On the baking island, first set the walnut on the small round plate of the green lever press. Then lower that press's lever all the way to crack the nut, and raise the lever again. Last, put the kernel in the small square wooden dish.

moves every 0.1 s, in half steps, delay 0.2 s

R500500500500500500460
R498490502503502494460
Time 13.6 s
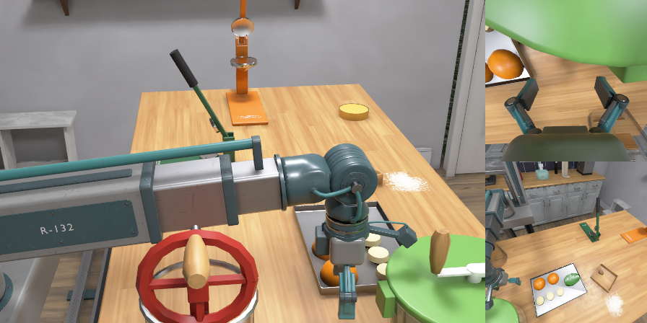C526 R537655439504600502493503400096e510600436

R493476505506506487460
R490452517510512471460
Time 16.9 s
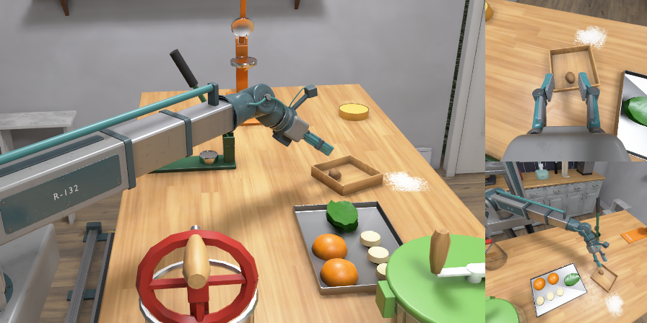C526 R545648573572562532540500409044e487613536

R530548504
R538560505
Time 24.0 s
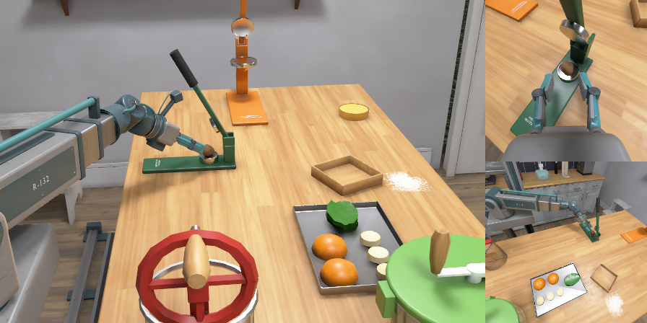C526 R463654593564558550562500421045e421621540

R432384511499540504500
R435380515501540504500
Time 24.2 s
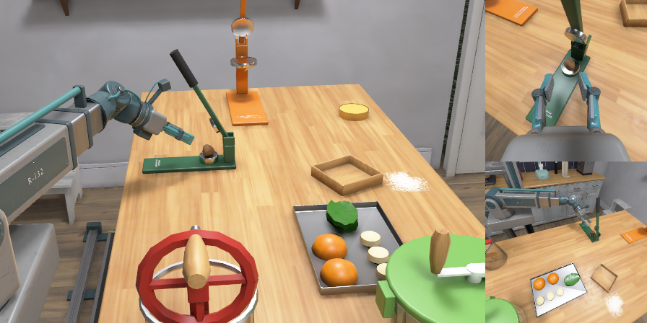C526 R457646592567559545556500417045e415614541

R439376518502540502500
R443374518504538501500
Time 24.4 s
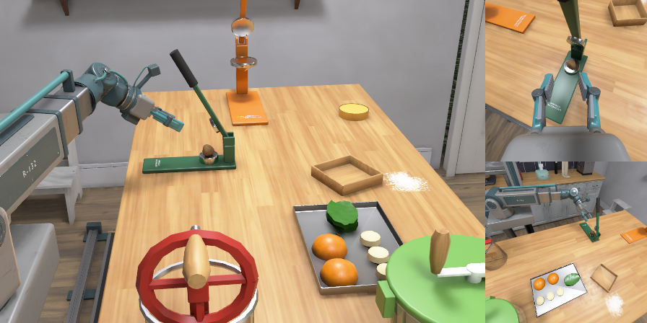C526 R451637593571560538546501411045e408607545

R449372519501540496500
R459372518499542494500
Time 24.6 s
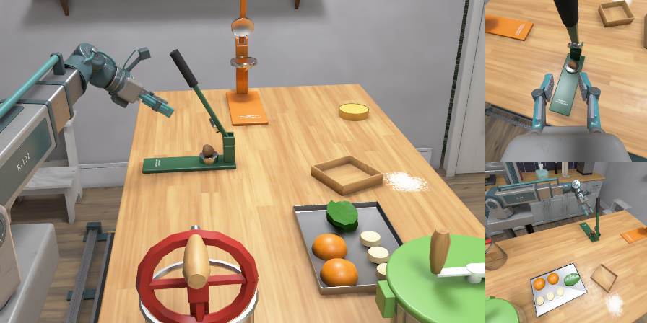C526 R446627594574560530537502407045e403598551

R482382516497540494500
R506396513497532495500
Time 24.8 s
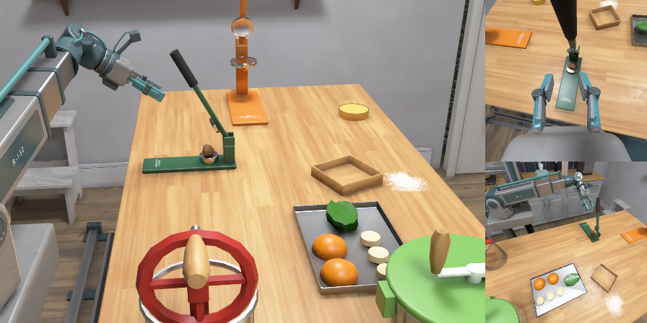C526 R442617595577560523527502404045e398590556

R523422509499522496500
R531446506
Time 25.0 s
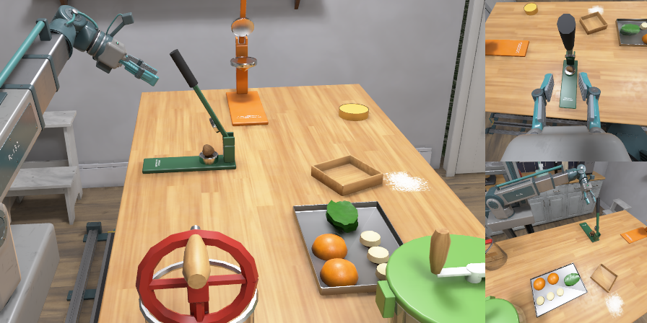C526 R441608596580558514516501401045e394582563

R524472503
hold
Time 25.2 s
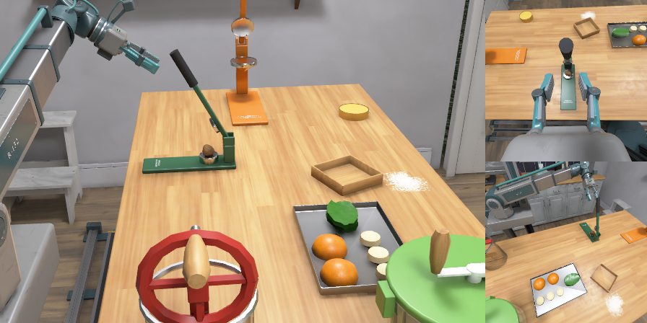C526 R443601597581558509510500401045e395576568

hold
hold
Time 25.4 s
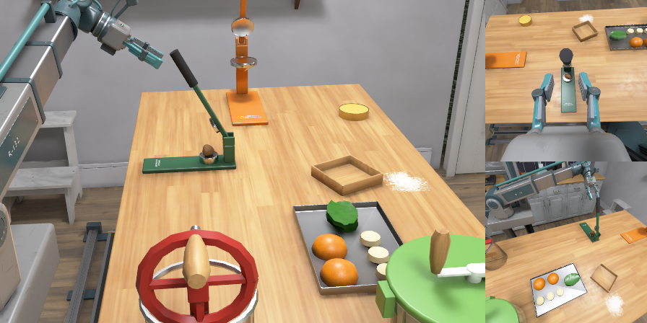C526 R445599597581558508509500400045e396573569

hold
R514502502500500500497
R530502502
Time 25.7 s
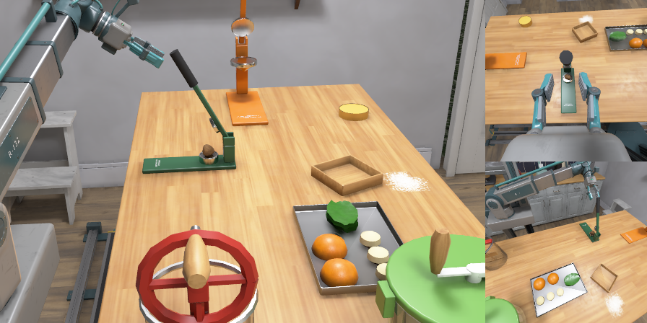C526 R445599597582557508509500400045e397573569

R546504504500502500500
R554504504
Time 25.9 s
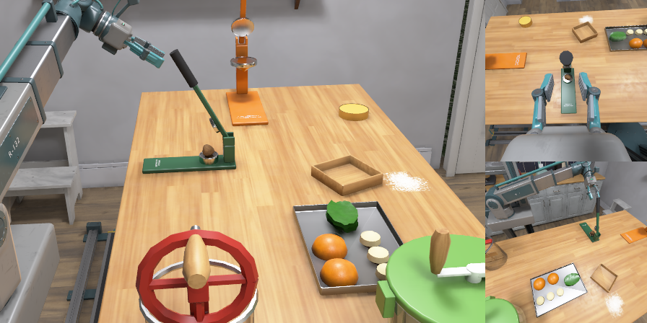C526 R446599598582557508509500400045e397573569

R550504505
R544504504
